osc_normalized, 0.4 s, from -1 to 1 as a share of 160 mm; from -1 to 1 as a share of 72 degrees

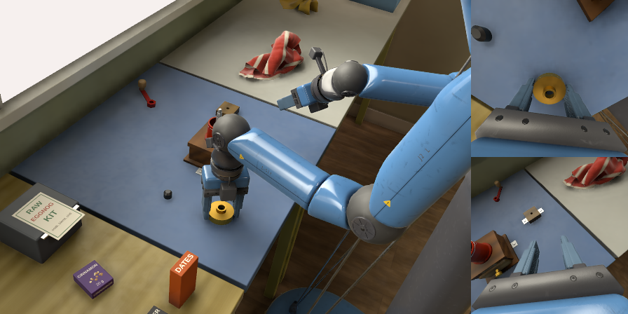R 309 -309 129, 52 -48 -71, -68 -73 0, 44. L 412 15 17, 0 0 -100, -93 -38 0, 58. Base. Camera 328 749 813, 7 -76 -65, -97 -19 11

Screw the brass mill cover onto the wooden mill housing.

[0.000, 0.000, 0.000, 0.000, 0.000, 0.000, 0.06, 0.035, -0.115, 0.271, 0.000, 0.000, 0.000, -0.02, 0.000, 0.000, 0.000]
